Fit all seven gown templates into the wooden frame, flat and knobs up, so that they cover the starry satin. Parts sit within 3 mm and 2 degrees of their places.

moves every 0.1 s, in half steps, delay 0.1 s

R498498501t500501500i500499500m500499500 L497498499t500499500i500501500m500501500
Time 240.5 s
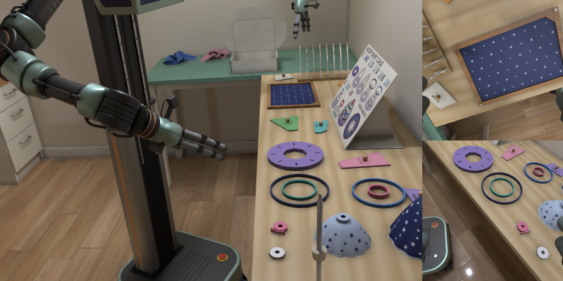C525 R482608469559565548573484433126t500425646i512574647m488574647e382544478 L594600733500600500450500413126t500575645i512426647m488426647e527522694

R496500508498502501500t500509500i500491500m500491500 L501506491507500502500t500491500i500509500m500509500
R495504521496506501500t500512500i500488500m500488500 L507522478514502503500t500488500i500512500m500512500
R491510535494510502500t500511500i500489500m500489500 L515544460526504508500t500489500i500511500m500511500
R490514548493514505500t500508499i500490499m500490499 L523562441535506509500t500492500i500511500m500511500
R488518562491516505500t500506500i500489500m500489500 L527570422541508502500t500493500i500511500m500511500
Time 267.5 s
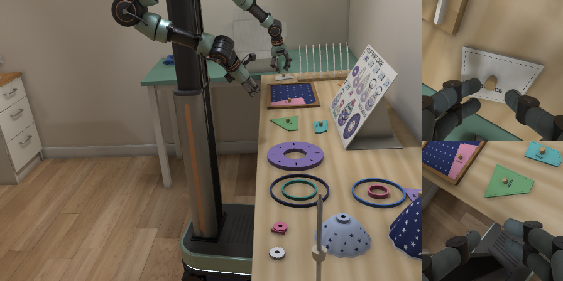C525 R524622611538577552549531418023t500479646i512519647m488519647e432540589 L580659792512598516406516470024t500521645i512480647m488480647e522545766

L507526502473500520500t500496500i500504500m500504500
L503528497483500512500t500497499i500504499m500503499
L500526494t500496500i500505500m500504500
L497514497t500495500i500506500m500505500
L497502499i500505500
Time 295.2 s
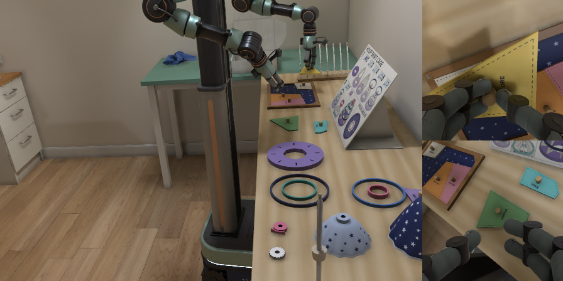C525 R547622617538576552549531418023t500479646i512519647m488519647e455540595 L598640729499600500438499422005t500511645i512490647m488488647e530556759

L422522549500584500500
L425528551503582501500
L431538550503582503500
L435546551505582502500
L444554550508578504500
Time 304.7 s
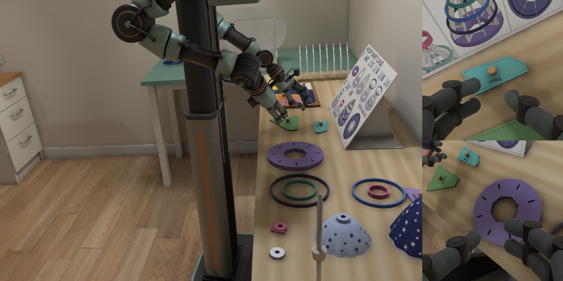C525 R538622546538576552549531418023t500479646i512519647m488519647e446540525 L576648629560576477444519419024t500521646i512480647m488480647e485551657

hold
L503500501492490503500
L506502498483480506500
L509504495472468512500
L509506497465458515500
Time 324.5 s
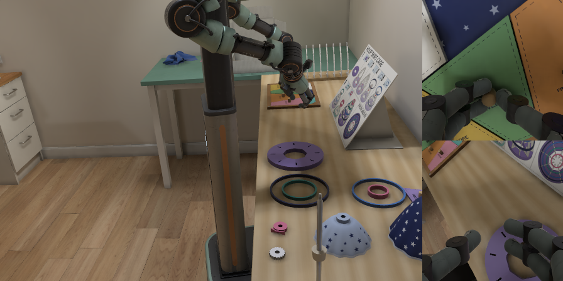C525 R560622572520577561572531438023t500479646i512519647m488519647e479540523 L575665730504600502436504423004t500511646i512491647m488488647e513558707

hold
Lt500498499m500502499
Lt500500499i500501500m500501500
Lt500502500i500498500m500499500
Lt500503500i500497500m500497500
Lt500504500i500495500m500496500
Lt500504500i500493500m500495500
Li500495500m500498500
Li500498499m500500499
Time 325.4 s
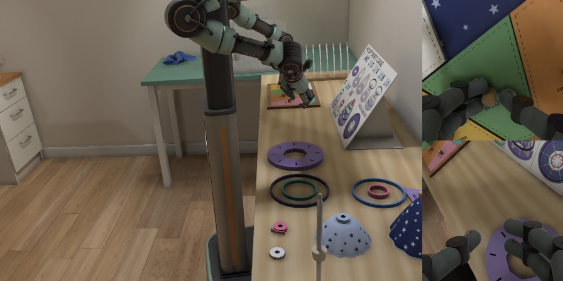C525 R560622572520577561572531438023t500479646i512519647m488519647e479540523 L575665730504600502436504423016t500516646i512484647m488483647e513558707

hold
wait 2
R517508488494500496500 L501486497t500504500i500496500m500496500
R535520474484498491500 L501472497
R556530456474500482500 L504462492504498494500
R569538439465502474500 L508454482510494488500
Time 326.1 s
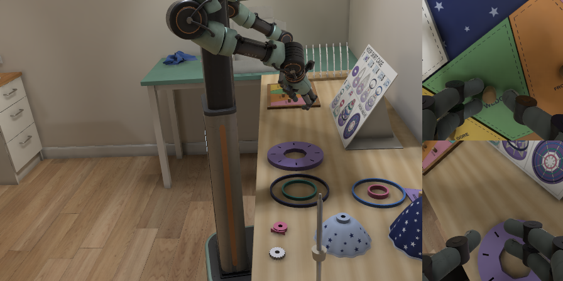C525 R565625569523580556573523436023t500479646i512519647m488519647e482544522 L575661730505600503437505423022t500520646i512481646m488481646e510555710

R575542424458504466500 L513450466515488477500
R574544416453504459500 L519446453521482469500
R574544410452504460500 L521442446521478463500
R571542408452502462500 L522440443518476462500
R573542401452500468500 L524438442513474459500
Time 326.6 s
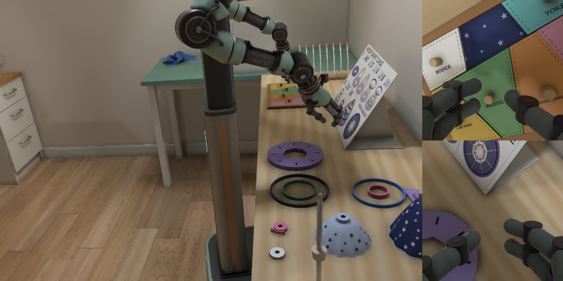C525 R585636547550584522571475435023t500479646i512520647m488520647e487550521 L580647720527594520452531418023t500521646i512481646m488480646e496549708

R570542400454498474500 L525438444509474461500
R568542399455496480500 L523436447502474463500
R567542397455496487500 L521434448493472464500
R566542395456496490500 L519436453486472467500
R566540395459494493500 L516440456481472471500
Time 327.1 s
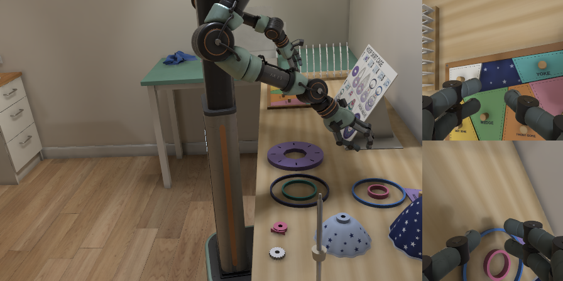C525 R602647520565576493565439455023t500479646i512520647m488520647e501559515 L586631706550581531486543411023t500521646i512481646m488480646e486547700

R563538398461494497500 L515444460482476473500
R557534405464494500500 L513452466483480476500
R545528424470496500500 L509464473485486482500
R532520446479498501500 L508472480489490487500
R517510470487500500500 L503484490494494494500
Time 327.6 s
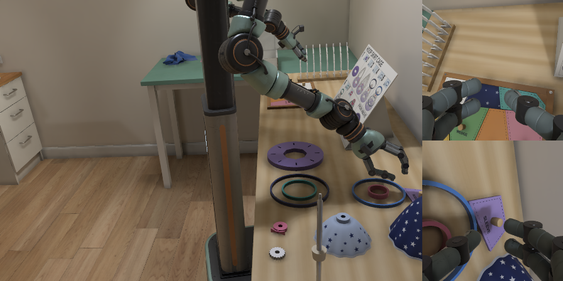C525 R616656497567569474566428479023t500479646i512520647m488520647e516566510 L589618697560574529510529405023t500521646i512481646m488480646e482546697

hold
L500500500
hold
L500500500
R502500499501500502500
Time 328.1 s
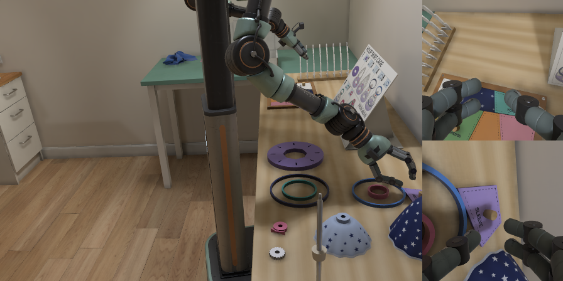C525 R618656494567568472566427481023t500479646i512520647m488520647e517566510 L590617696561574529513527404023t500521646i512481646m488480646e482546696

R509500497504500511500
R517502494507500521500
R523504492513500531500
R526506490516500539500
R531506491518500543500
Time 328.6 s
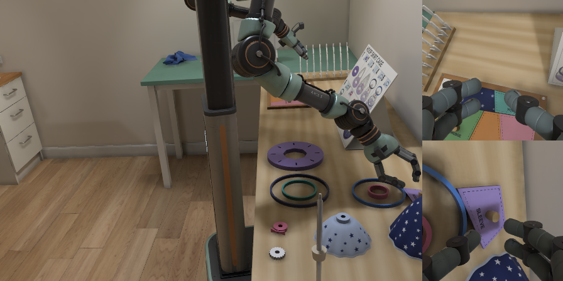C525 R621657493555580476577441476023t500479646i512520647m488520647e525566505 L590617696561574529513527404023t500521646i512481646m488480646e482546696

R535508490520500548500
R536510489523500553500
R530510494523500551500
R521514494518500544500
R510520498515500535500
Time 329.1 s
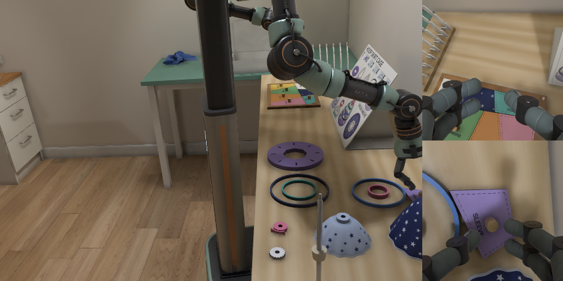C525 R628661490515599493594483469023t500479646i512520647m488520647e551568503 L590617696561574529513527404023t500521646i512481646m488480646e482546696

R502524499511500526500t500502500i500499500m500499500
R498526501505500515500t500504499i500498499m500498499
R498522501t500505500i500495500m500495500
R496512501t500505500
R497502499500500500500t500504500
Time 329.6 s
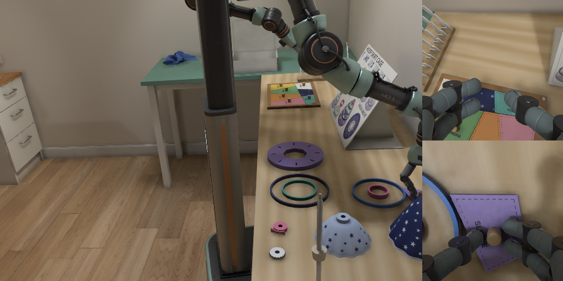C525 R629667491499600500595501469016t500483645i512517646m488517646e562568507 L590617696561574529513527404023t500521646i512481646m488480646e482546696

Rt500505500i500495500m500495500
Rt500505500i500495500m500495500
Rt500502500i500495500m500495500
Rt500499500i500495500m500495500
Rt500502499i500499499m500499499
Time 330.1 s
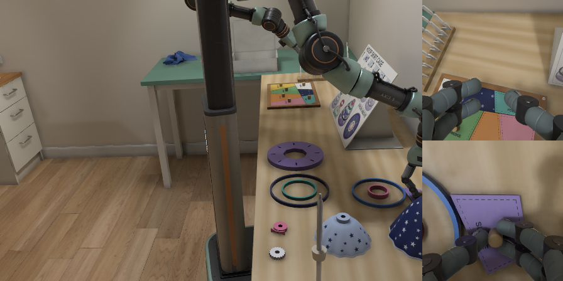C525 R629667491499600500595501469006t500487646i512510647m488510647e563568507 L590617696561574529513527404023t500521646i512481646m488480646e482546696

R500500500t500505498i500499499m500499499
Rt500506498i500499499m500499499
hold
Rt500504499
hold
R500492500
R500474500
R491454505
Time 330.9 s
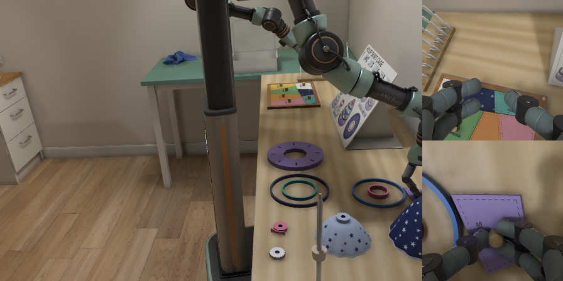C525 R629665491499600500595501469005t500489645i512511646m488511647e561568506 L590617696561574529513527404023t500521646i512481646m488480646e482546696

R472438529500498500500
R453430553502496499500
R440422569502494499500
R434420575503492501500
R430424576501486502500
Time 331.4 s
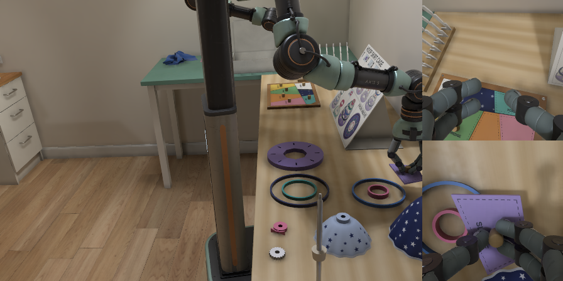C525 R618647504500600501596500473005t500489645i512511646m488511647e542567500 L590617696561574529513527404023t500521646i512481646m488480646e482546696

R433436569501484502500
R444452556501484502500
R459466540501488502500
R480484520
R494494506500498500500
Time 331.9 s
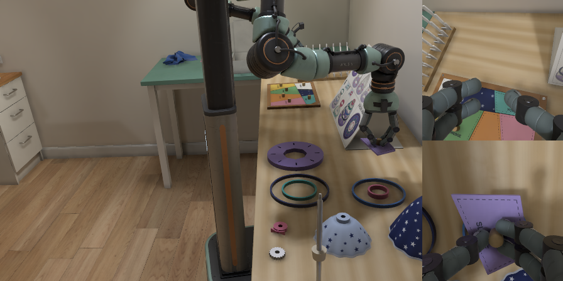C525 R605636517499600500599501484005t500489645i512511646m488511647e530565500 L590617696561574529513527404023t500521646i512481646m488480646e482546696

hold
hold
hold
B499505501
B498512503
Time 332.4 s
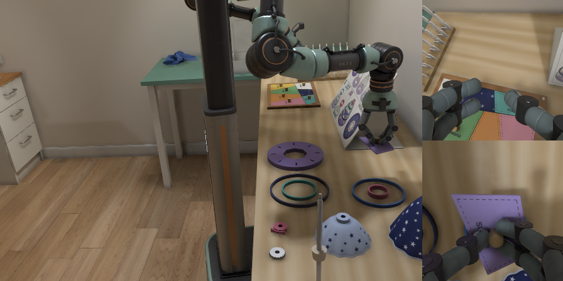C525 R605636517499600500599501484005t500489645i512511646m488511647e529565500 L590617697561574529513527405023t500521646i512481646m488480646e482546697

B497521506
B497528508
B496536510
B495543511
B493548513
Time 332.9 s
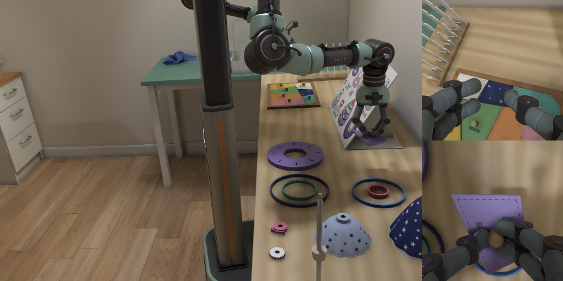C525 R605636535499600500599501487005t500489645i512511646m488511647e529565516 L583617714560574531516527405023t500521646i512481646m488480646e475546711

B492553514
B492559516
B492563517
B491568519
B490571519
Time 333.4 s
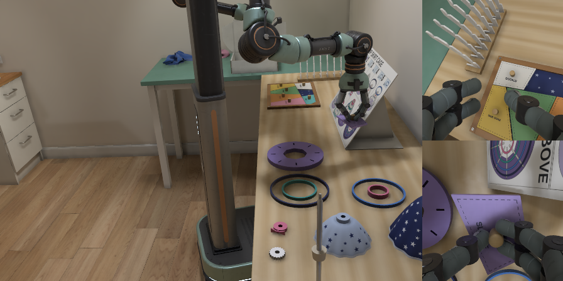C525 R601636570499600500600501493005t500489645i512511646m488511647e526565547 L569617748558574534521527406023t500521646i512481646m488480646e461546739

B490572519
B489573520
B489574521
B490573520
B491571519
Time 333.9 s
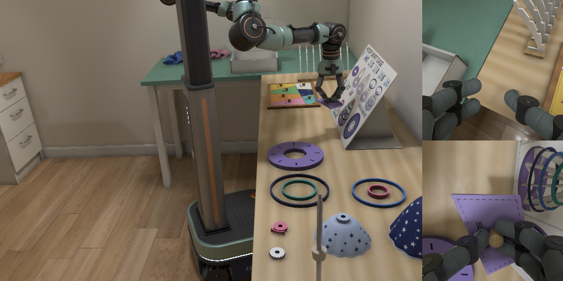C525 R593635614499600500600501500005t500489645i512511646m488511647e521565585 L548617789556574538528527408023t500521646i512481646m488480646e442546771

B490570519
B490568518
B491563517
B492559516
B493553515
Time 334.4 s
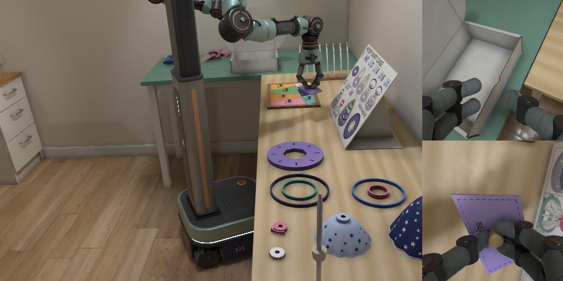C525 R583635653499600500600501507005t500489645i512511646m488511647e513565619 L527617825553574542534526410023t500521646i512481646m488480646e422546800

B494548513
B495542511
B495535509
B496527508
B497520506
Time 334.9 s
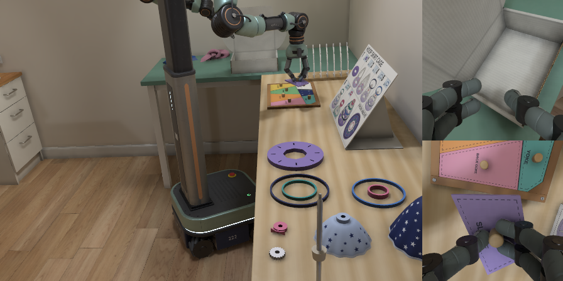C525 R576635676499600500599501511005t500489645i512511646m488511647e508565639 L514617845551574544537526411023t500521646i512481646m488480646e410546816

B499512503
hold
hold
hold
hold
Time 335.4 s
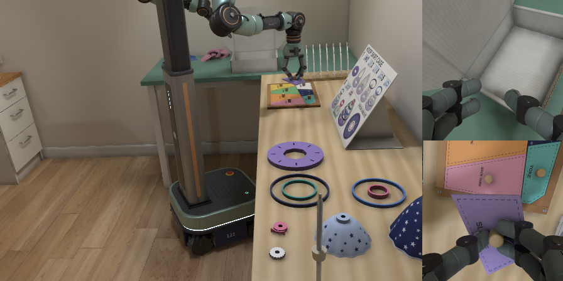C525 R576636678499600500599501511005t500489645i512511646m488511647e507565642 L512617847551574544538527411023t500521646i512481646m488480646e408546818

hold
hold
R507504521500506500500
R521514539500514500500
R533522562500522500500
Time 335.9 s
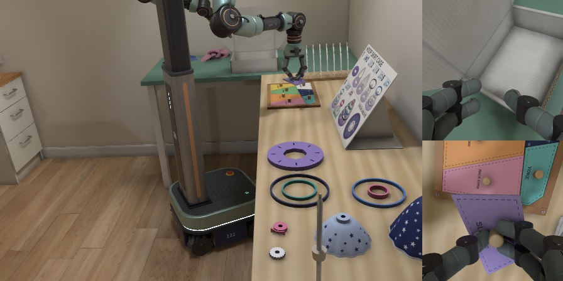C525 R577637682499600500600501507005t500489645i512511646m488511647e508568648 L512617847551574544538527411023t500521646i512481646m488480646e408546818

R542528581500526500500
R545536594499528498500
R544544597497528499500
R542554598500526500500
R537560591500520500500
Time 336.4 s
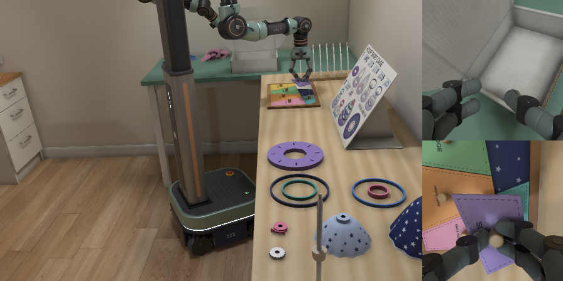C525 R589648706499600500598501482005t500489645i512511646m488511647e516577679 L512617848551574544538527411023t500521646i512481646m488480646e408546818

R530560578501516497500
R527556569501514497500
R519544546502510499500
R510532528500506500500
R503516509
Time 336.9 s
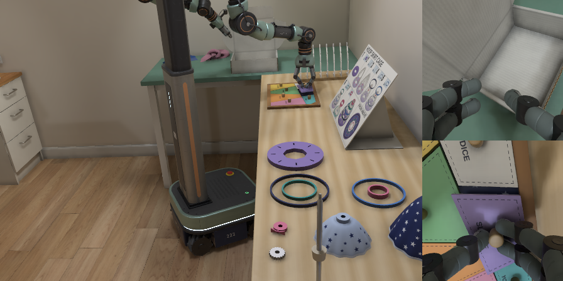C525 R596661721499600500596501472005t500489645i512511646m488511647e526576694 L512617848551574544538527411023t500521646i512481646m488480646e408546818

R501504502502502499500
hold
hold
hold
hold
hold
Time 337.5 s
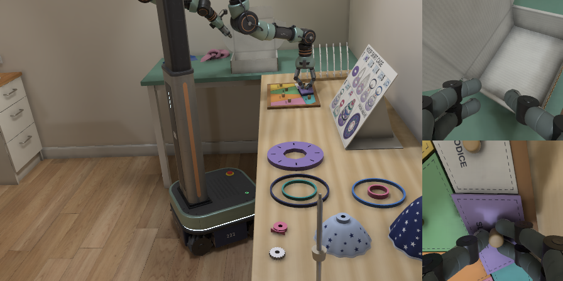C525 R596662722499600501596501471005t500489645i512511646m488511647e527576694 L512617848551574544538527411023t500521646i512481646m488480646e408546818

R499498496
hold
hold
hold
R497504497499500498500
R497508497
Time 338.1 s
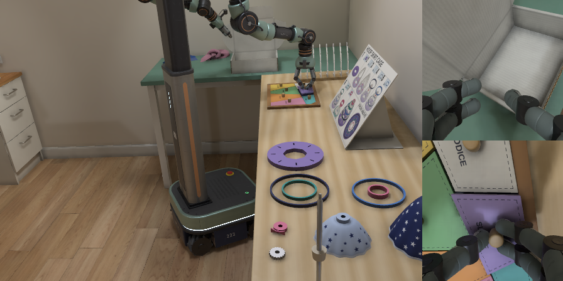C525 R596662721500600501596501471005t500489645i512511646m488511647e527576694 L512617848551574544538527411023t500521646i512481646m488480646e408546818

R497510499497498499500
R500508500
R500508500
R499506498
R499504498
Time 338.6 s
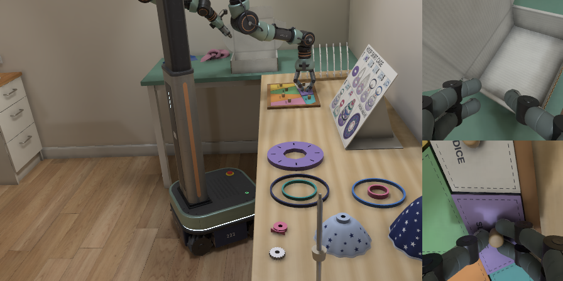C525 R596665721500600499596500472005t500489645i512511646m488511647e527576695 L512617848551574544538527411023t500521646i512481646m488480646e408546818

hold
R499500498
hold
R499500498
hold
Rt500503499i500497499m500497499
